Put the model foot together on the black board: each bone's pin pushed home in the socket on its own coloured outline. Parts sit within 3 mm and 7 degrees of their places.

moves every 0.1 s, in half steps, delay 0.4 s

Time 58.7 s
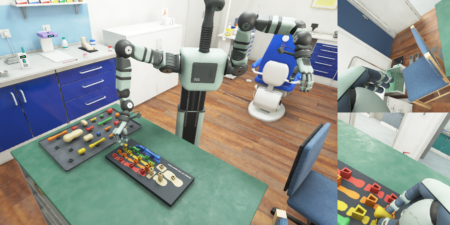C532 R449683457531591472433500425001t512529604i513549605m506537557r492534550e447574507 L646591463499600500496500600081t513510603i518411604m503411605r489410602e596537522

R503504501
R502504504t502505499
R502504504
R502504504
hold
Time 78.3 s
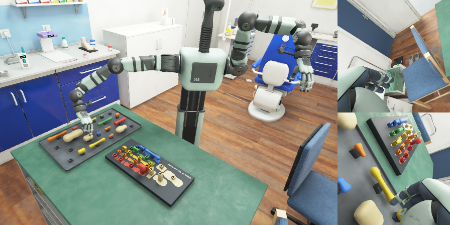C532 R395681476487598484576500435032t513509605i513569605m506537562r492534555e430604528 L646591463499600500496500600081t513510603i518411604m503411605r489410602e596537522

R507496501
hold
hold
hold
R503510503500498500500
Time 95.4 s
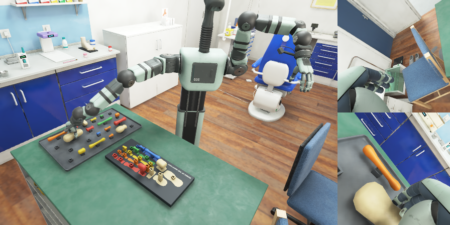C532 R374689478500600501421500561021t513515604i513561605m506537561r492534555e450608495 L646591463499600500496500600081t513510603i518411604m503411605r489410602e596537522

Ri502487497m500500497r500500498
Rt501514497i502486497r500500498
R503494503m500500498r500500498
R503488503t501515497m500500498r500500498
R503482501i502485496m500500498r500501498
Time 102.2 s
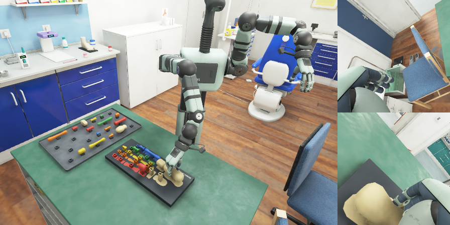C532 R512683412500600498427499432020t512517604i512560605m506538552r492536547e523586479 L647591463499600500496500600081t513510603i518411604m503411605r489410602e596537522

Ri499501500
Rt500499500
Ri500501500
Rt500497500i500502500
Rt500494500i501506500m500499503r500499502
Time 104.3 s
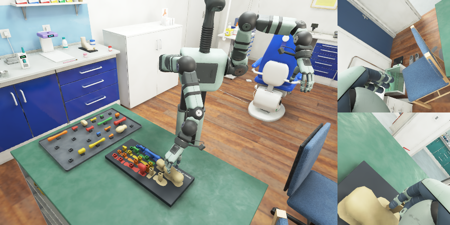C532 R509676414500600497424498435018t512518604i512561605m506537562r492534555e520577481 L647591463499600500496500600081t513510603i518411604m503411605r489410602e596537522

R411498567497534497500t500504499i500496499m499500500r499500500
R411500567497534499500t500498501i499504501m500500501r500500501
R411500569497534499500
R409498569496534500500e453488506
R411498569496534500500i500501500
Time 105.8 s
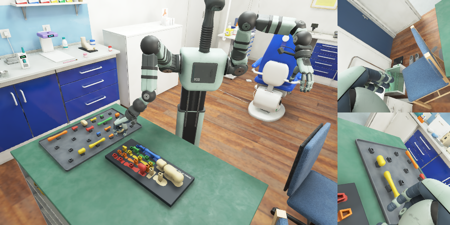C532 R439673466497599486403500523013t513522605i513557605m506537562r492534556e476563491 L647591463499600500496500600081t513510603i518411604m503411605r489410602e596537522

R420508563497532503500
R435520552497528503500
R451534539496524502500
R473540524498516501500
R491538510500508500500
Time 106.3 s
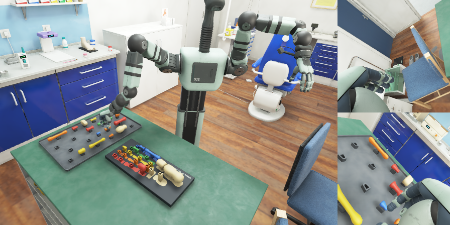C532 R415673483490598484415500552013t513522605i513557605m506537562r492534556e461566498 L646591463499600500496500600081t513510603i518411604m503411605r489410602e596537522

R501522502
hold
R503498503
hold
hold
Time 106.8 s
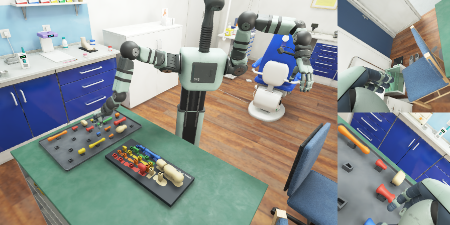C532 R406683490487598484424500565013t513522605i513557605m506537562r492534556e456575498 L646591463499600500496500600081t513510603i518411604m503411605r489410602e596537522

hold
R504498500
hold
R505498502
hold
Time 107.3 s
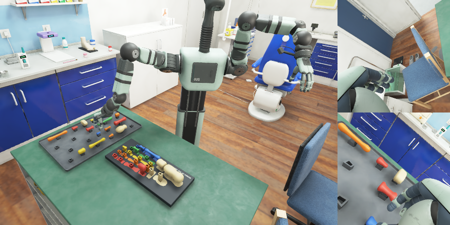C532 R406683490487598484424500565013t513522605i513557605m506537562r492534556e456575498 L646591463499600500496500600081t513510603i518411604m503411605r489410602e596537522

hold
hold
R501510502500502500500
R502522504
R502528504500502500500
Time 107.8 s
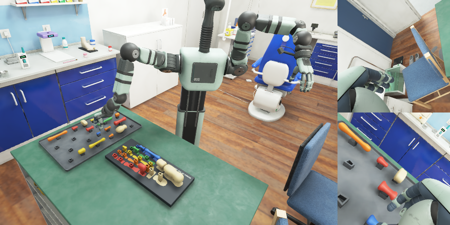C532 R407683490487598484424500565013t513522605i513557605m506537562r492534556e456575497 L646591463499600500496500600081t513510603i518411604m503411605r489410602e596537522

R503528501
R503524501
R503518501
R501510502
hold
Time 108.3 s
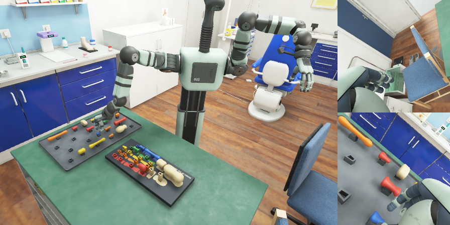C532 R407689490487598485425500566013t513522605i513557605m506537562r492534556e455580496 L646591463499600500496500600081t513510603i518411604m503411605r489410602e596537522

hold
R503498503t500502500i500498500
Rt500506500i500495500
hold
Rt499505500i500495500
R501498502t500505500i501495500
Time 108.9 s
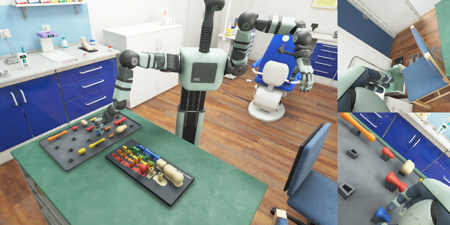C532 R407692490487598485425500566013t513522605i513557605m506537562r492534556e455582495 L646591463499600500496500600081t513510603i518411604m503411605r489410602e596537522

Rt500505500i501495500
Rt500502500i500497500
Rt500504498i500495498m500500499r500500499
Rt501509496i501491496m500500497r500500497
Rt501510496i502490496
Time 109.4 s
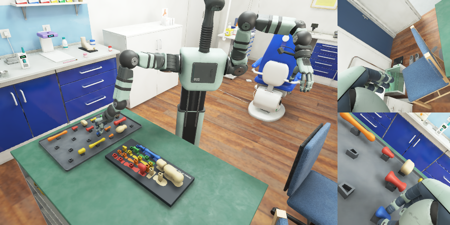C532 R407692490487598485425500566003t513529605i513550606m506537562r492534556e455582495 L646591463499600500496500600081t513510603i518411604m503411605r489410602e596537522

Rt501511497m500500497
Rt501510497m500500497r500500498
Rr500500498
Rm500500497r500500498
hold
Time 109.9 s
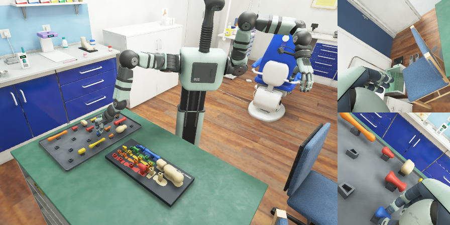C532 R407692490487598485425500566001t513529604i513548605m506537560r492534553e455582495 L646591463499600500496500600081t513510603i518411604m503411605r489410602e596537522

Rm500500498r500500498
R503492501m500500498r500500498
R503488501
R501482502m500500498r500501498
R502476504
R507464501500494500500
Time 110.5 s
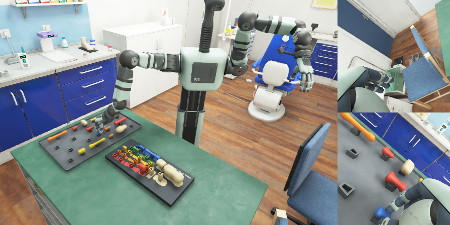C532 R407692490487598485425500566001t512530604i514549605m506537556r492534550e455582495 L646591463499600500496500600081t513510603i518411604m503411605r489410602e596537522

R514452497501486502500
R525450492501476502500t502510497r500501499
R536460488500468500500
R543470483498464501500
R546480479499464503500
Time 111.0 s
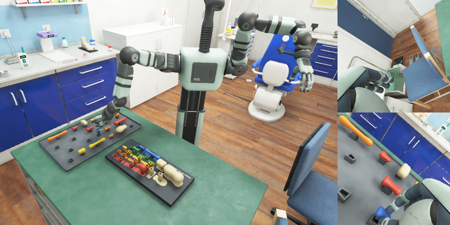C532 R408684489487598484422500562001t512530604i514549605m506537553r492535548e456575497 L646591463499600500496500600081t513510603i518411604m503411605r489410602e596537522

R548486480501464502500
R550492480500464500500
R549494478498464501500
R550496480498464501500
R552498479498464501500
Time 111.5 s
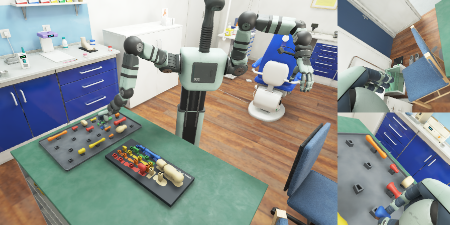C532 R417677485491598481407499538001t513529604i514549605m506537553r492536547e462566498 L646591463499600500496500600081t513510603i518411604m503411605r489410602e596537522

R550498480500464500500
R550500480499464498500
R549498478497464499500
R549498478498464501500
R550498480498464501500
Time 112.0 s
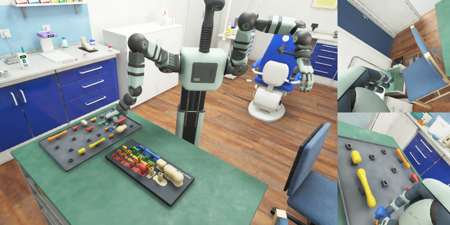C532 R432676478499598478400499502001t513529604i514549605m506537553r492536547e467563497 L646591463499600500496500600081t513510603i518411604m503411605r489410602e596537522

R550498480498464501500
R549498478500464500500
R547498479500464500500
R548498480497464499500
R549498478497464499500
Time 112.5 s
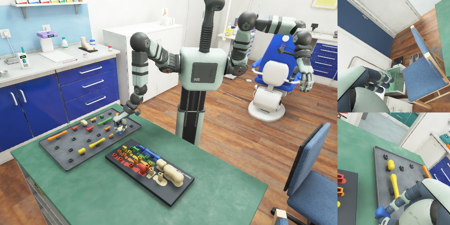C532 R444676473505597478404499472001t513529604i514549605m506537553r492536547e468562497 L646591463499600500496500600081t513510603i518411604m503411605r489410602e596537522

R549500478498464501500
R547508479500464500500e478512509
R543514483500466500500
R528524489499478498500
R512530497499490498500
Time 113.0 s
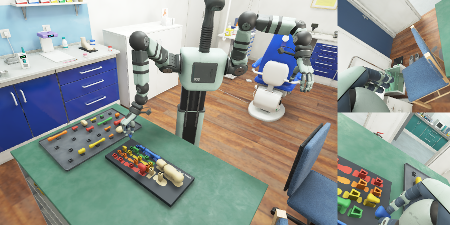C532 R458676465513597480421498439001t513529604i514549605m506537553r492536547e466561498 L646591463499600500496500600081t513510603i518411604m503411605r489410602e596537522

R503522501
hold
hold
hold
hold
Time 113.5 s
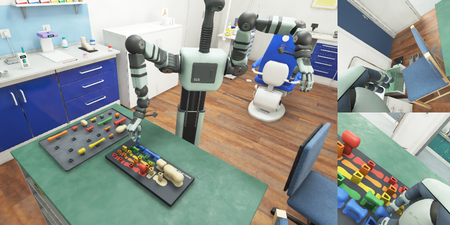C532 R465682463517597483433499426001t513529604i514549605m506537553r492536547e461568498 L646591463499600500496500600081t513510603i518411604m503411605r489410602e596537522

R503502501503498501500
R503504501506496500500
R503506501
R502508504
R502508504
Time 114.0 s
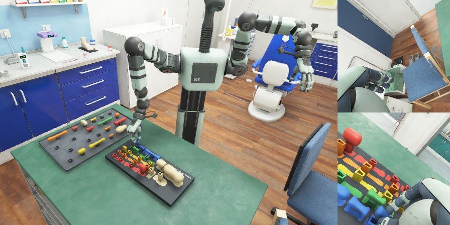C532 R465682463517597483433499426001t513529604i514549605m506537553r492536547e461568497 L647591463499600500496500600081t513510603i518411604m503411605r489410602e596537522

R501506502
R501504502
R501504502
R501504502
R501504502
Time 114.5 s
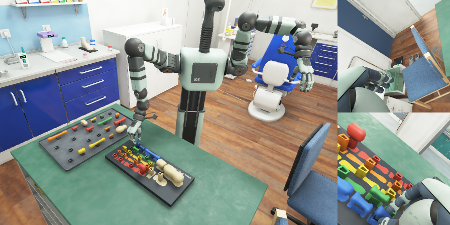C532 R465684463518597486434501425001t513530604i514549605m506537553r492536547e461569496 L646591463499600500496500600081t513510603i518411604m503411605r489410602e596537522

hold
hold
hold
hold
R501502502
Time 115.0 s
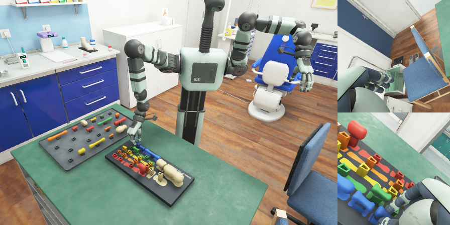C532 R465686463518597486434501425001t513530604i514549605m506537553r492536547e461571496 L646591463499600500496500600081t513510603i518411604m503411605r489410602e596537522

R501506502
R501508502
R501506502t501508498i501493498
Rt500503499i500498499
Rt500499500i500501500
hold
Rt500499500
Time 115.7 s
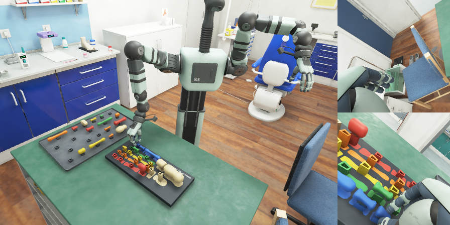C532 R465687463518597486434501425001t513530604i514549605m506537553r492536547e461572495 L646591463499600500496500600081t513510603i518411604m503411605r489410602e596537522

R501500502t500499500i500501500
Rt500497500i500502500
hold
Rm500499502r500499503
Ri499501500m500500504r500498505
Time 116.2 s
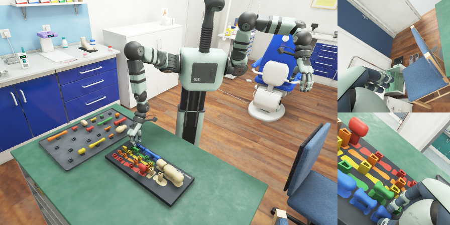C532 R465688463518597486434501425004t513528604i514550605m506537553r492536547e461572495 L646591463499600500496500600081t513510603i518411604m503411605r489410602e596537522

Ri499501500m500499503r500498505
Ri499501500m500500506r500499505
Rr500500504
hold
hold
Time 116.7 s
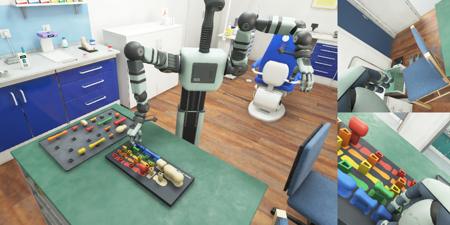C532 R465688463518597486434501425007t513525604i513553605m506537556r492534551e461572495 L646591463499600500496500600081t513510603i518411604m503411605r489410602e596537522

R502478504m499500502
R499458507500502500500t500498500i500502500
R483454522501510502500t500497500i500503500
R467464541504520505500t500497500
R457478552507530506500
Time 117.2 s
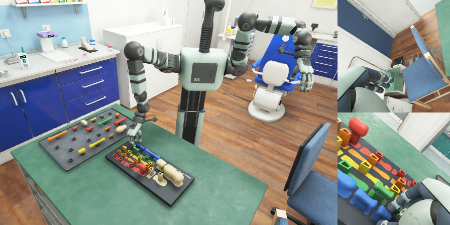C532 R465686463518597486434501425007t513525604i513553605m506536561r492534555e461571496 L646591463499600500496500600081t513510603i518411604m503411605r489410602e596537522

R454490556507534506500
R452498556507536506500
R451500559509536505500
R451500559509536505500
R451498559509534505500
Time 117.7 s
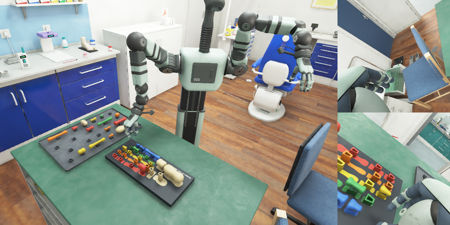C532 R455679474511599487418501442012t513522604i513556605m505537563r492534555e464562499 L647591463499600500496500600081t513510603i518411604m503411605r489410602e596537522

R451498559510534504500
R451500559510536504500
R448500558510536504500
R448498558510536503500
R450498557509536501500
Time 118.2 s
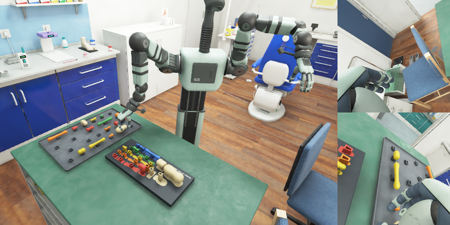C532 R443679488504600492405501469012t513522604i513556605m505537563r492534555e467562498 L647591463499600500496500600081t513510603i518411604m503411605r489410602e596537522

R451498559511536500500
R449498560511534500500
R450498557511534500500
R450500557511536500500
R448500558510536498500
